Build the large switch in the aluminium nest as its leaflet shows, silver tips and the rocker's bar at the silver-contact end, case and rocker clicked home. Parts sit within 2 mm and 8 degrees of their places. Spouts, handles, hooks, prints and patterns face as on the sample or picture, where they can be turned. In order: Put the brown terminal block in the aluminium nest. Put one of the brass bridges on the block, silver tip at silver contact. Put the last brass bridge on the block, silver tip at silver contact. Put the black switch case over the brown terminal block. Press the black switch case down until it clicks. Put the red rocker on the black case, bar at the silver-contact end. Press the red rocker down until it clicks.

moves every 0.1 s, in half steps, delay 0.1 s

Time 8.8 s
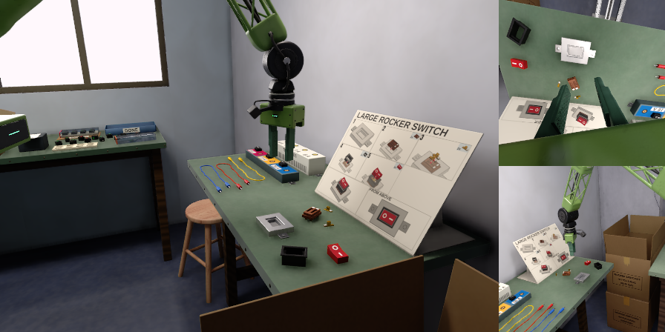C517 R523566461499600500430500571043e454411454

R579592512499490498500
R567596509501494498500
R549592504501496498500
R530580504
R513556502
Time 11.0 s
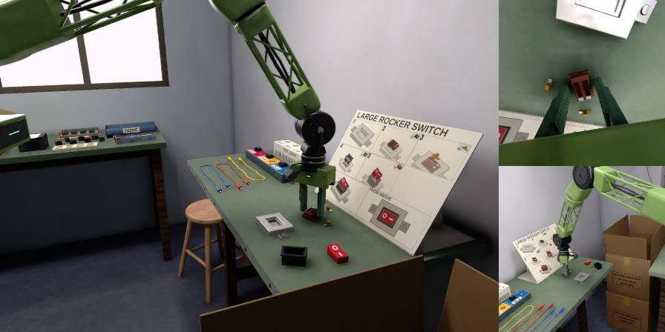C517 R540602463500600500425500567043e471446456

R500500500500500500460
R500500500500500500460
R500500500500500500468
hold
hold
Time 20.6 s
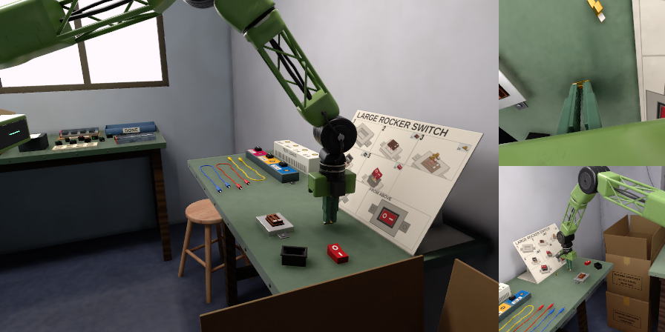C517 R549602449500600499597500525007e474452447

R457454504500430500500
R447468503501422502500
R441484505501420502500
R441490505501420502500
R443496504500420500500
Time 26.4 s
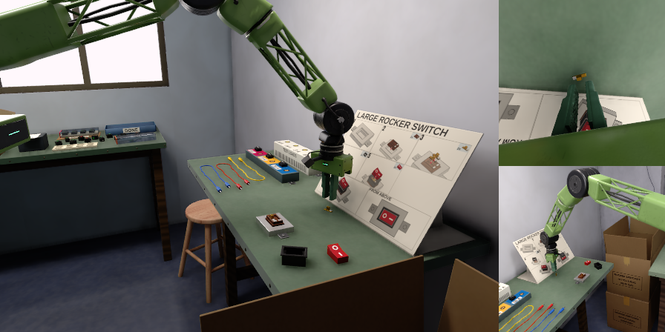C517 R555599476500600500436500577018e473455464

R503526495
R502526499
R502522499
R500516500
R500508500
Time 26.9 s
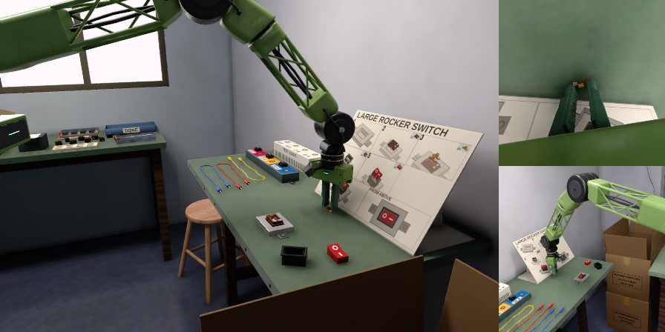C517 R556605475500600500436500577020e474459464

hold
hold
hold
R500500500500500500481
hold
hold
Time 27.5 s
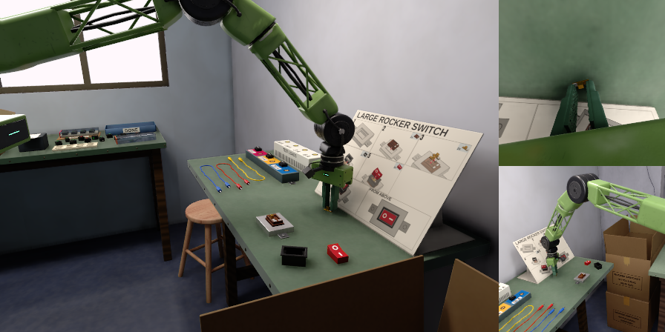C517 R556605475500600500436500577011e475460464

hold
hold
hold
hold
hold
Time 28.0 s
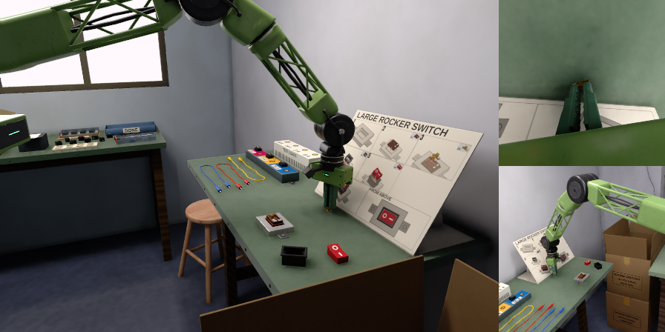C517 R556605475500600500436500577007e475460464

R499486498
R495472497500502500500
R480452489500508500500
R462440478500514500500
R439446464500518500500
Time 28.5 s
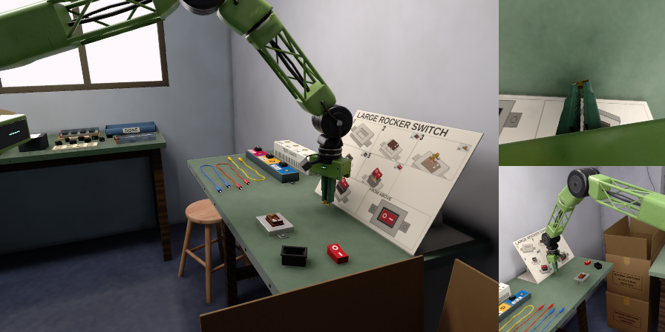C517 R551596473501600500441500581007e471449462

R420466455500520500500
R413484451501522502500
R410492449499522502500
R413502451499520502500
R420506455501518502500
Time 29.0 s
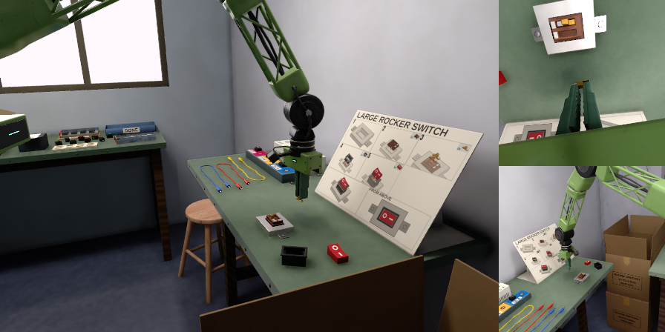C517 R528591459500600500458500591007e465431454

R435510463500514500500
R450516471500510500500
R473520485
R490518495
hold
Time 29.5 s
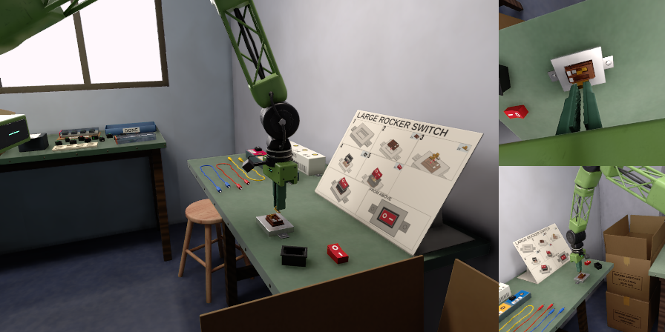C517 R517595453501600500465500594007e464428450

hold
R500500500
hold
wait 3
R500504500500502500500
R500508500
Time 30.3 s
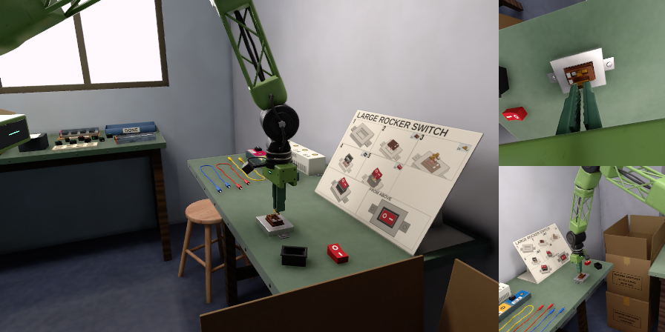C517 R516596453500600500465500594007e464429450

R500514500
R500518500
R501516502
R501510502
R500506500
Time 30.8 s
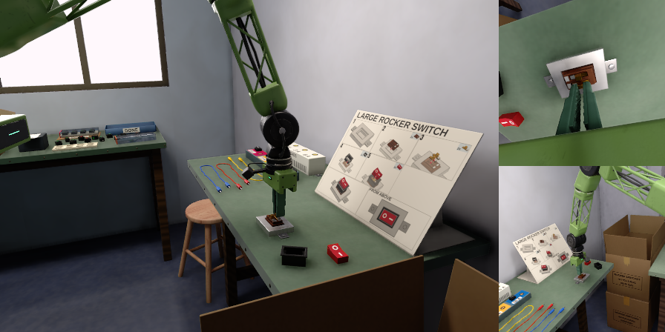C517 R516600453500600500466500594007e466432450

hold
hold
R500500500500500500510
R500500500500500500507
hold
hold
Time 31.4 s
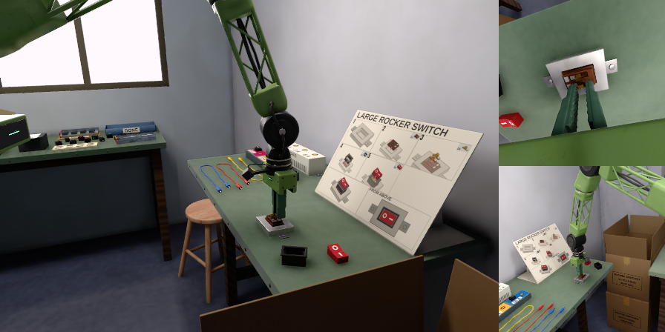C517 R516600453500600500466500594015e466433450

R500496500
R500488500
R500478500
R500470500
R500474500
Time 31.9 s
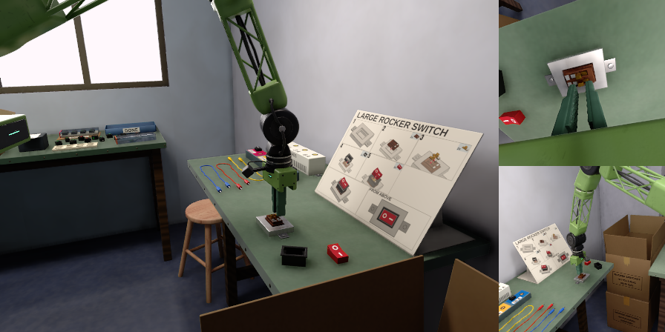C517 R516597453500600500466500594015e465430450

hold
hold
hold
hold
hold
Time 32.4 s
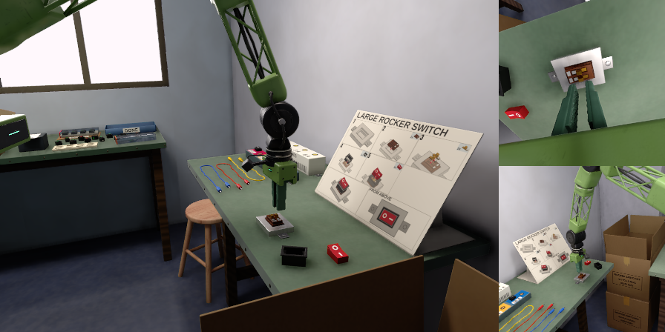C517 R516594453500600500466500594015e464428450

R502492491500502500540
R502482479500506500500
R504480451500514500500
R507486425500524500500
R510492405500534500500
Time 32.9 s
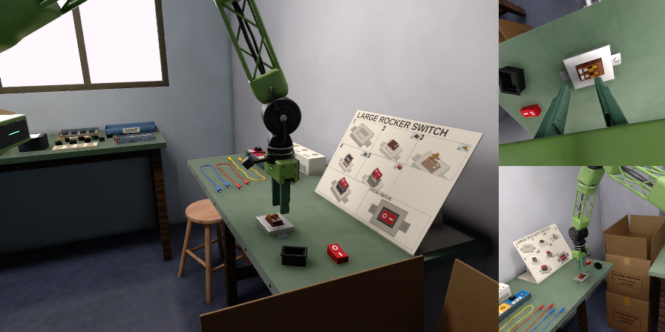C517 R517591445500600500474500596050e463426446

R511496401500538500500
R510500399500538500500
R509506402500538500500
R506512415500530500500
R507518431500522500500
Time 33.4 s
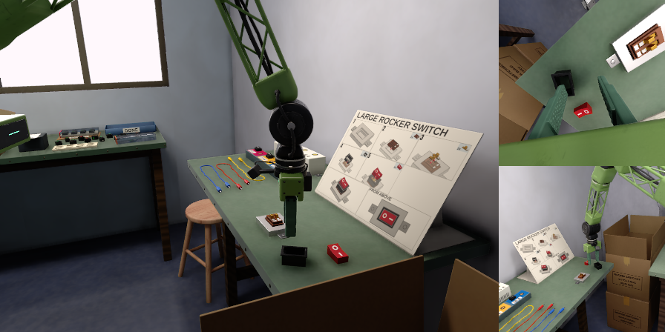C517 R520591418500600500509500600055e463427426

R505520459498514501500
R501520483
R501512498
R500504500500500500500
R500498500
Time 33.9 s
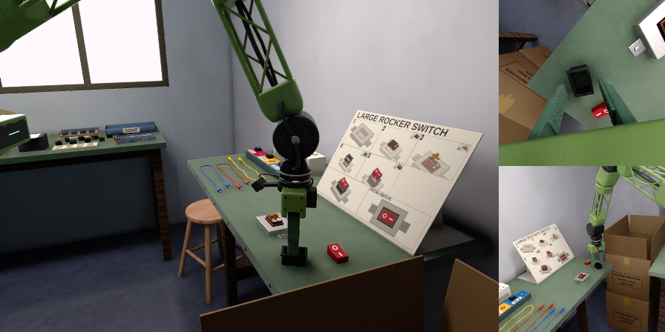C517 R521595410500600500517500599055e464431419

hold
hold
hold
R501508498500502500500
R503514497
R501520498500502500500
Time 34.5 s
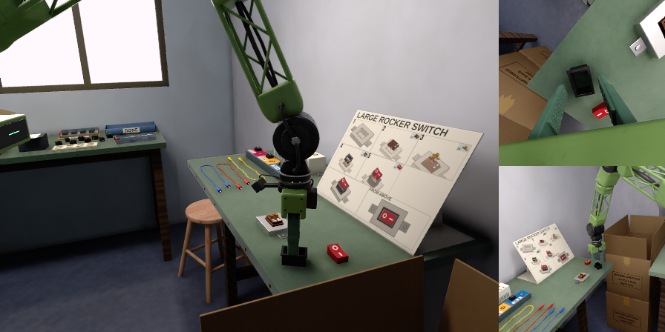C517 R521597410500600500518500598055e465433418

R499520498
R500518500
R500514500
hold
hold
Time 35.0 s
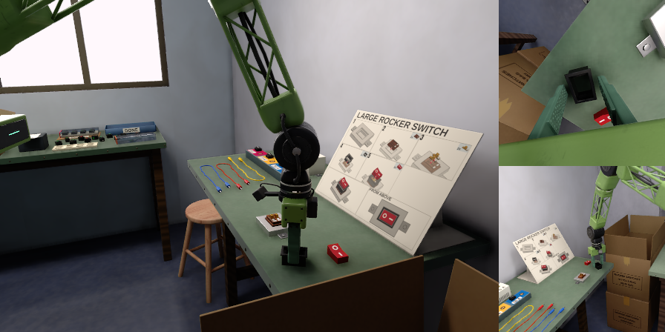C517 R521601410500600500519500598055e466436418

R500500500
hold
R500500500500500500460
R500500500500500500460
R500500500500500500460
R500500500500500500461
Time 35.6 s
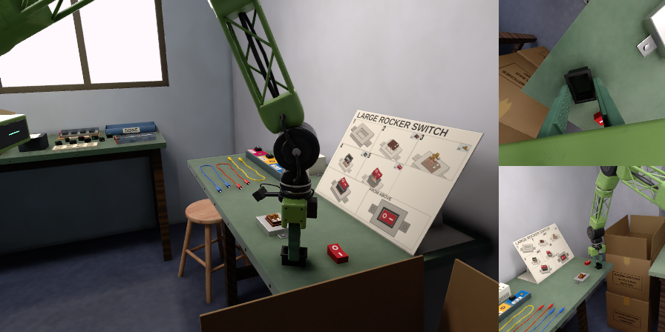C517 R521601410500600500519500598038e466436418

hold
hold
hold
hold
R500486500500504500500
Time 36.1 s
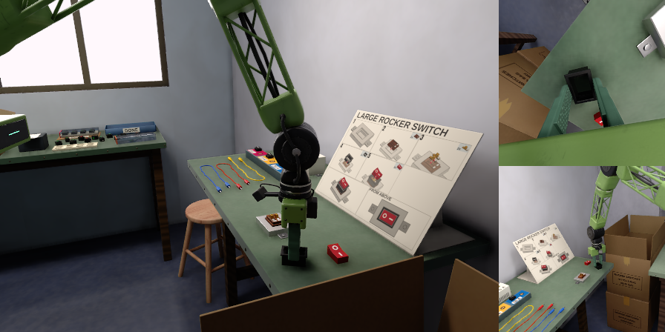C517 R521601410500600500519500598037e466436418

R499470504500510500500
R495450520500522500500
R493442542500538500500
R488448566500552500500
R484466582500562500500
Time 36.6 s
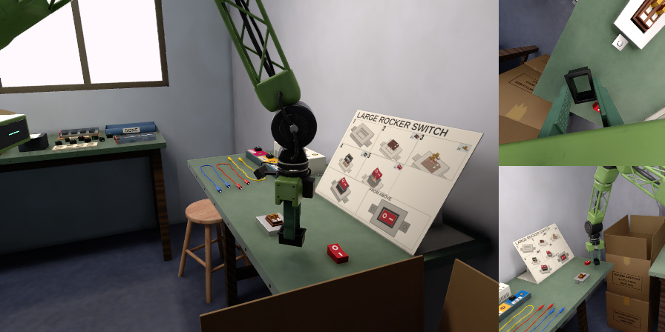C517 R519588419500600500546500589037e462425425

R485482590500566500500
R481494593500566500500
R483500592500560500500
R483504586502554501500
R488510572502544499500
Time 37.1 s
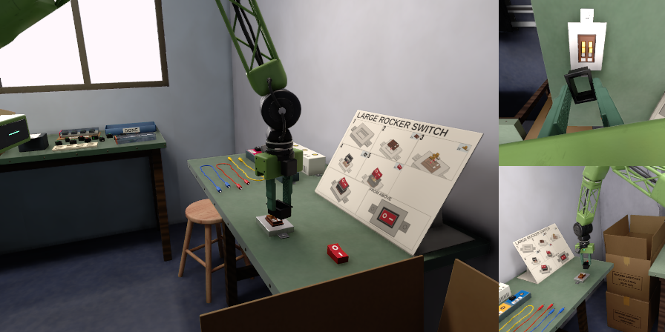C517 R515586441500600499585500553037e461421440

R491516555500530500500
R493518533500516500500
R497518511500506500500
hold
R500504500
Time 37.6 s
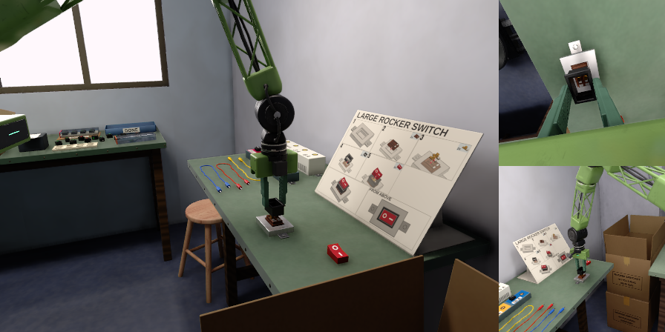C517 R513590451500600500594500534037e462423449

hold
hold
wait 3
R501502502500502500500
R501506502
R501512502
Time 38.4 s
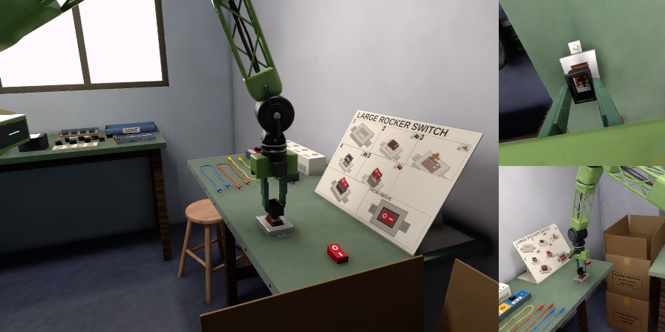C517 R513591452500600500594500534037e462424449

R500516500
R502516499
R502516499
R500512500
R500510500
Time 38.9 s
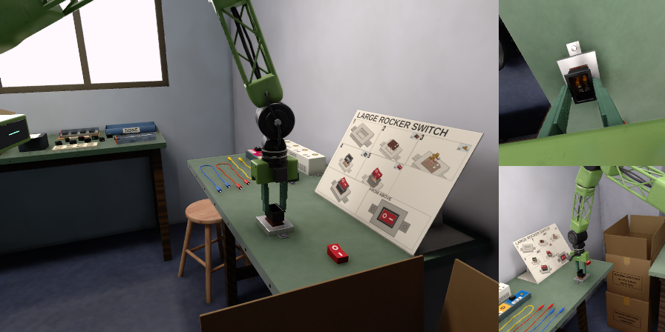C517 R513595452500600500594500534037e464428449

R500506500
R500502500
hold
hold
R500500500
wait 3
R500500500500500500510
hold
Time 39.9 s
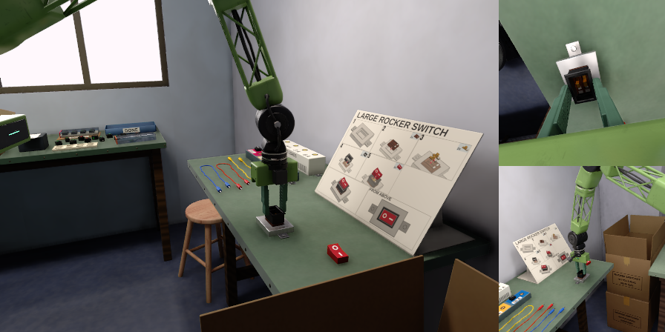C517 R513596452500600500594500534037e464428449

hold
hold
hold
R500494500
R500490500
R500486500
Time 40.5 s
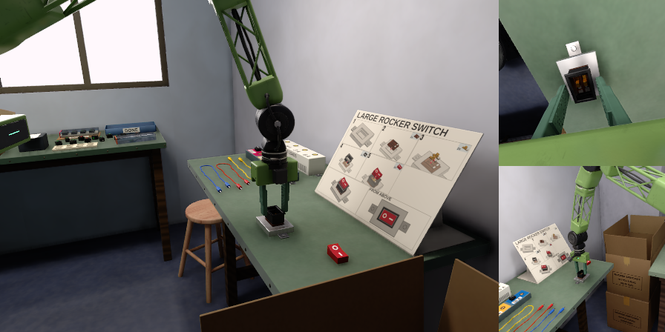C517 R513595452500600500594500534048e463427449

R500488500
hold
hold
hold
R500500500500500500479
hold
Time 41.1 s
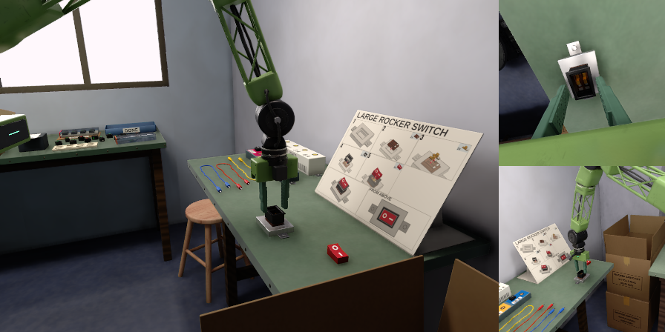C517 R513593452500600500594500534048e463426449

hold
hold
hold
hold
R500502500
R500506500
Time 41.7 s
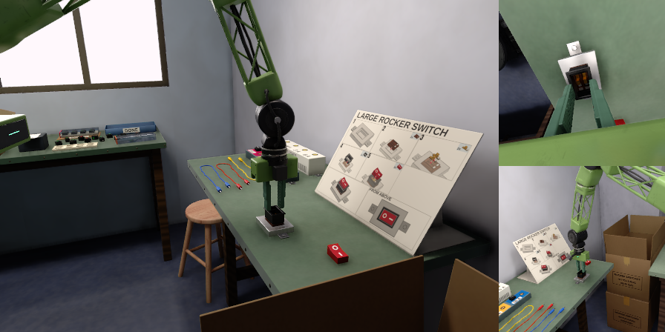C517 R513593452500600500594500534027e463426449

R500512500
R500518500
R500522500
R500528500
R500534500
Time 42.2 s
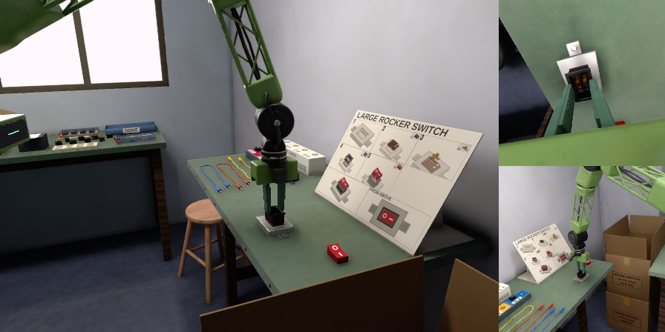C517 R513595452500600500594500534027e464428449

R500536500
R500538500
hold
R498534501
R498520501
R499504502
R500490500
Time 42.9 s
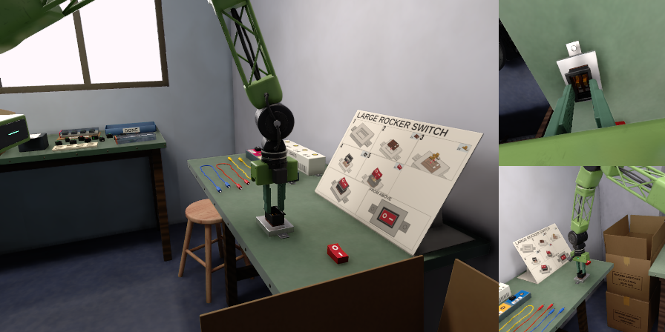C517 R513595452500600500594500534027e463427449

R500482500
R500484500
hold
hold
hold
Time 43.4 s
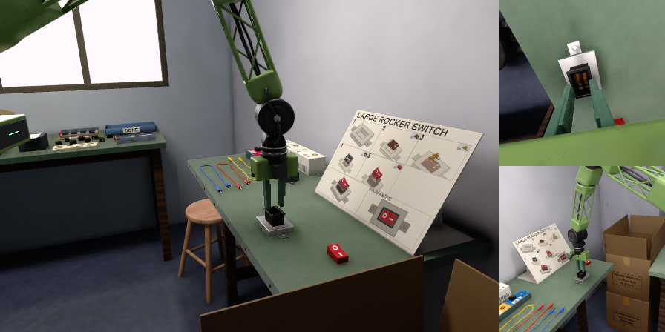C517 R513592452500600500594500534027e462425449

R505492494500500500516
R513484486
R529482464
R546484445
R556490429500502500500
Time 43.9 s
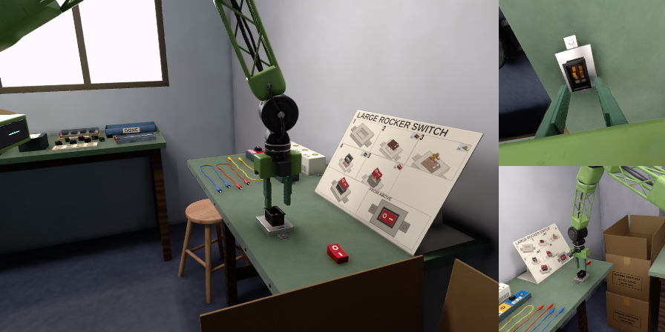C517 R518589446500600500594500534043e462425444

R562496426500504500500
R563500423
R565502423500502500500
R563508423
R560516426499502498500
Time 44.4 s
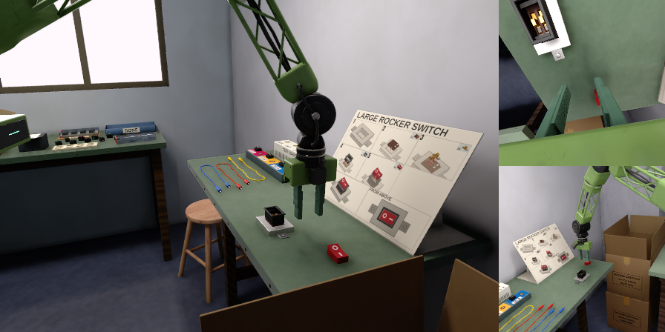C517 R533588428499600500595501532043e466432432

R548528442
R536536458500502500500
R519534478
R508526491
R500512500499500498500
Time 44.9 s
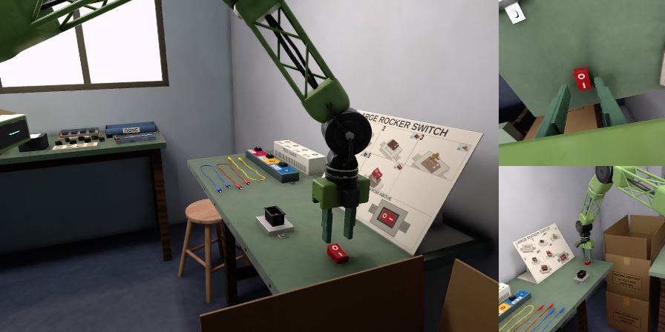C517 R545596413499600500595501530043e471446422

hold
hold
hold
hold
hold
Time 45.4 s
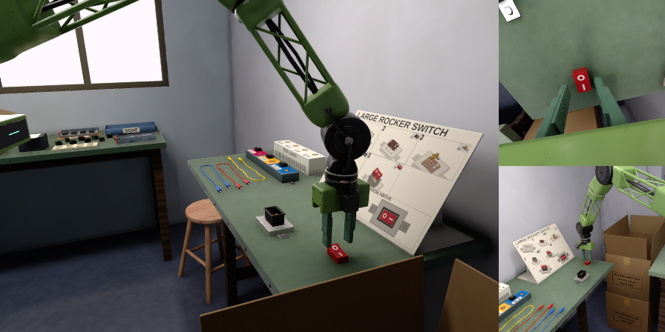C517 R545597413500600500595500530043e471446422

R501508498500502500500
R501518498
R502524499
R502524499
R500522500
R500516500
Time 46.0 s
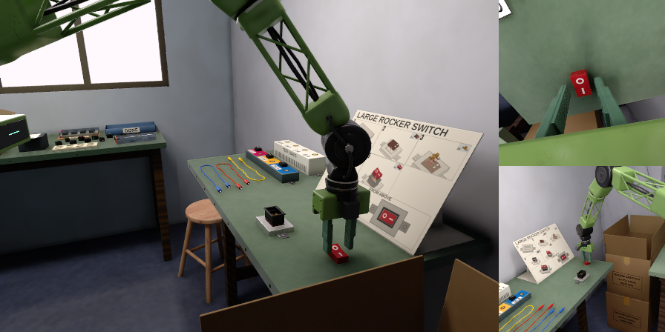C517 R545602413500600500596500529043e472450422

R500508500
hold
hold
hold
R500500500500502500460
R500500500500502500460
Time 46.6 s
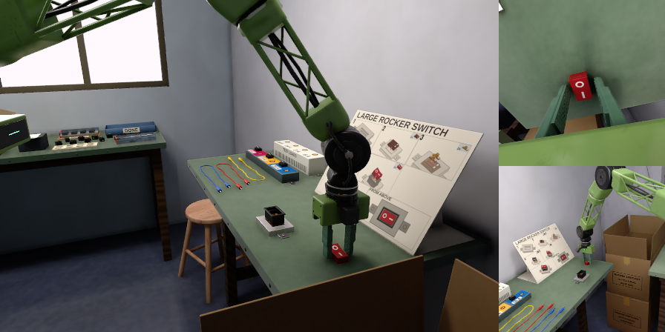C517 R545604413500600500596500529043e473451422

R500500500500500500460
R500500500500500500466
hold
hold
hold
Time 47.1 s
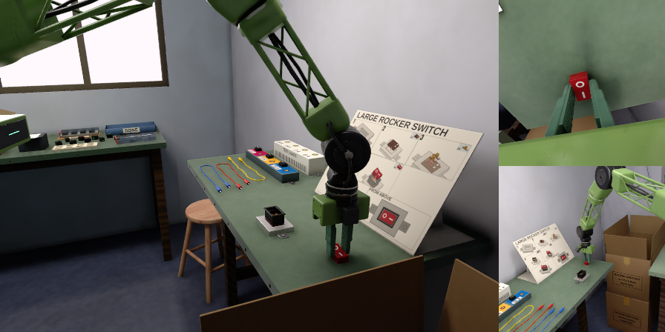C517 R545604413500600500596500529026e473451422

hold
hold
hold
R498484501
R497466503500498500500
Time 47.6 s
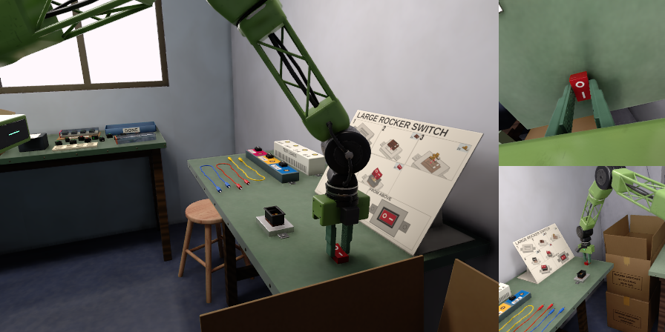C517 R545604413500600500596500529025e472450422

R486440517
R474426533
R454430555500498500500
R435452577500496500500
R428478590501496502500
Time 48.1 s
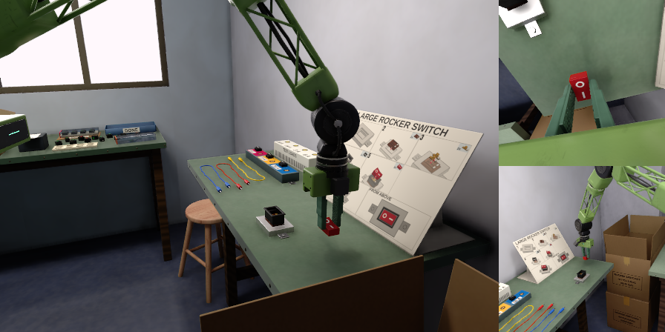C517 R537587422501600500595499530025e465431430

R424492591501496502500
R428502588
R432504582501498502500
R443512569
R456518550500498500500
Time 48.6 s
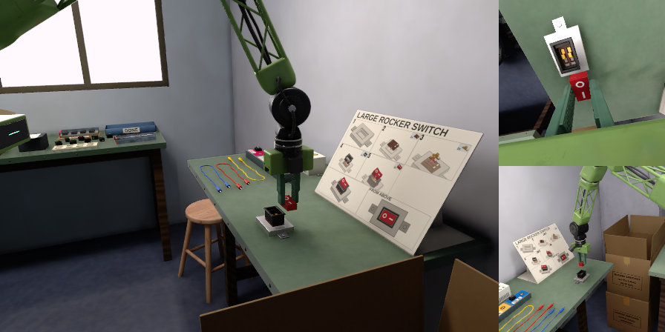C517 R519586444500600500594500533025e461422444

R477520528
R493518510
R499512502
hold
hold
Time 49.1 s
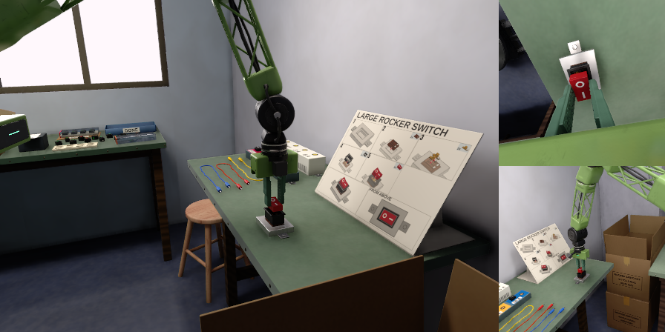C517 R513590452500600500594500534025e462423449

hold
hold
hold
R500504500
R500508500
R500512500500502500500
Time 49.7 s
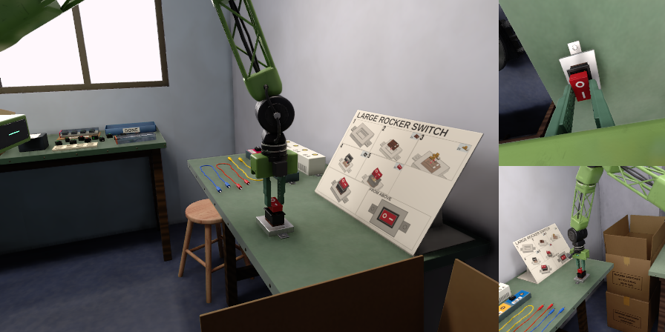C517 R513591452500600500594500534025e462424449

R500514500
R501514502
R501510502
R500504500
hold
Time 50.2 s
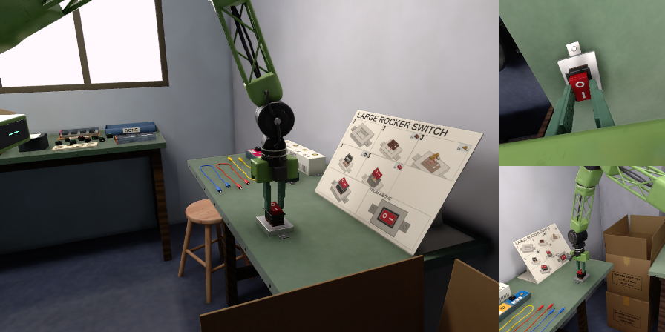C517 R513594452500600500594500533025e463426449

hold
R500502500500500500510
hold
hold
hold
R501496498
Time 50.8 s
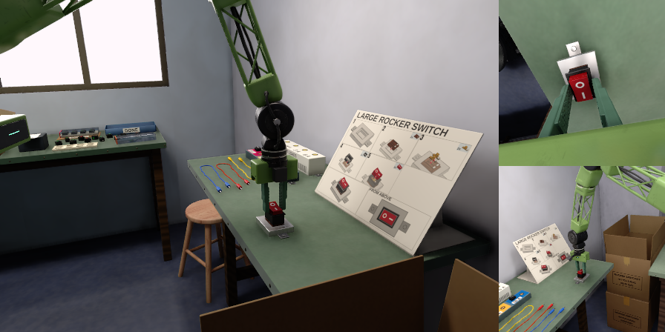C517 R513594452500600500594500533035e463426449

R503492495
R504490491
R504488491
R504490491
R501494496
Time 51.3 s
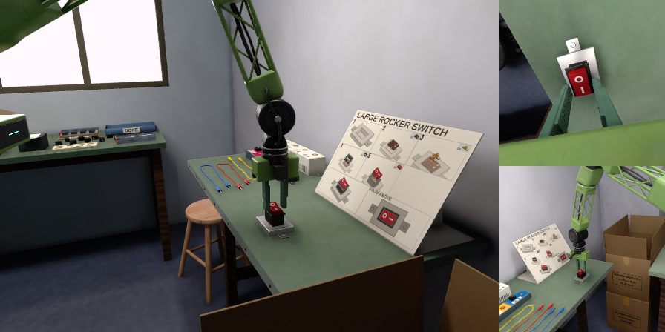C517 R514592450500600500594500533035e462425448

hold
hold
hold
R500500500500500500478
hold
hold
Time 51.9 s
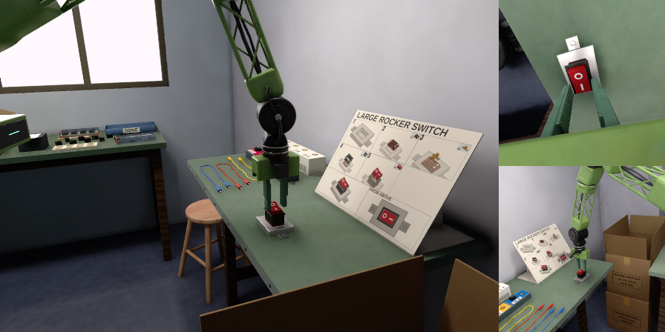C517 R514591450500600500594500533021e462424448

hold
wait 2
R500504500
R500510500
R500516500
R500520500
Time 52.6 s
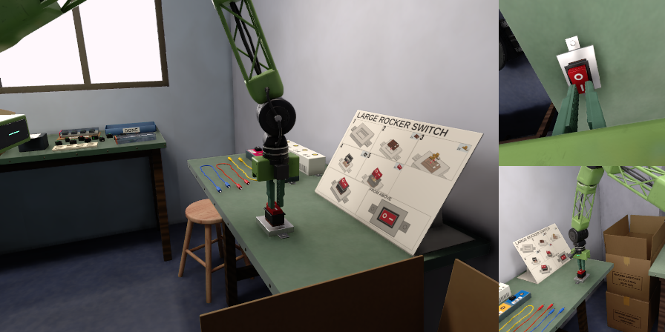C517 R514593450500600500594500533013e463426448

R500522500
R500528500
R500534500
R500538500
hold
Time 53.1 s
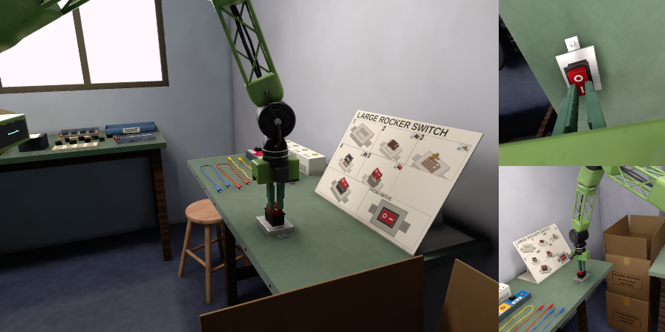C517 R514593450500600501594500533013e464427447

hold
R500532500
R500516500
R500502500
R500488500
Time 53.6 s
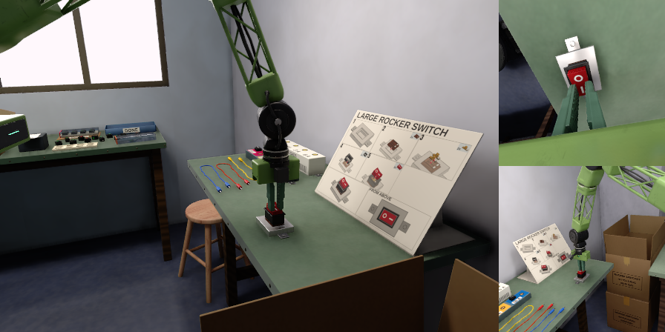C517 R514593450500600501594500533013e463426447

R500482500
R500486500
hold
hold
hold
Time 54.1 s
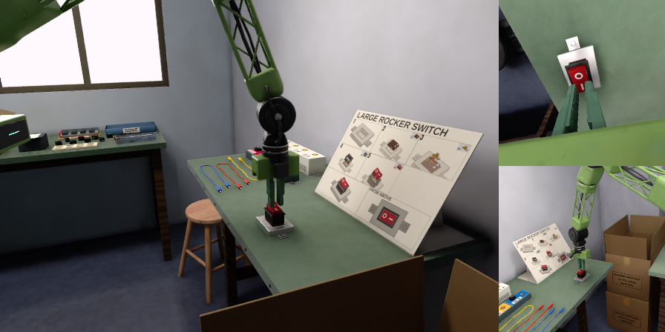C517 R514591450500600500594500533013e462424448

R498492499500500500540
R496482499500500500540
R494466500500500500540
R492452500500500500540
R489442499500500500540
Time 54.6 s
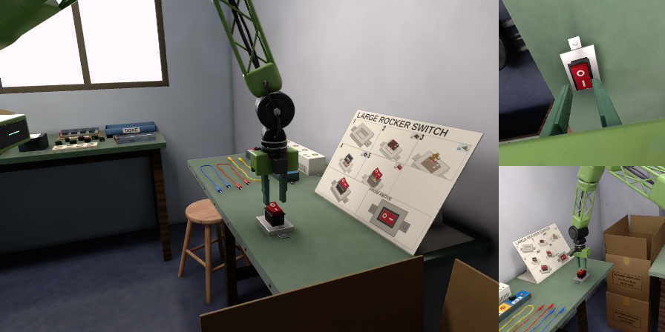C517 R513585450500600500594500533049e459418447

R489442499501500502540
R492448500501500502534
R492456500
R496470499
R498484499
